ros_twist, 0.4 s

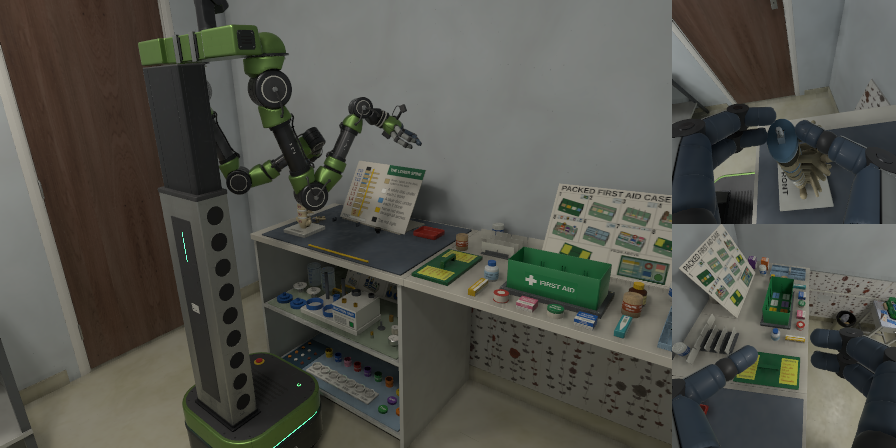R 452 -533 1252, 7 -84 -53, -97 -17 15, 46, tips 0 -32 130, 12 31 131, -12 31 131. L 474 115 1132, -2 88 -47, 96 -11 -24, 20, tips 0 18 130, 12 -15 129, -12 -21 131. Base. Camera -877 -1376 1507, 69 65 -32, 67 -74 -6

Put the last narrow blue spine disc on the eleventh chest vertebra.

right_twist: {linear: {x: 0.000, y: 0.000, z: 0.000}, angular: {x: 0.00, y: 0.00, z: 0.00}}
right_gripper: {position: 0.046}
right_thumb: {thumb_x: 0.000, thumb_y: 0.000, thumb_z: 0.000}
right_index: {index_x: 0.000, index_y: 0.000, index_z: 0.000}
right_middle: {middle_x: 0.000, middle_y: 0.000, middle_z: 0.000}
left_twist: {linear: {x: 0.000, y: 0.001, z: -0.032}, angular: {x: 0.00, y: 0.00, z: 0.00}}
left_gripper: {position: 0.004}
left_thumb: {thumb_x: 0.000, thumb_y: 0.000, thumb_z: 0.000}
left_index: {index_x: 0.000, index_y: 0.000, index_z: 0.000}
left_middle: {middle_x: 0.000, middle_y: 0.000, middle_z: 0.000}
cmd_vel: {linear: {x: 0.000, y: 0.000}, angular: {z: 0.000}}
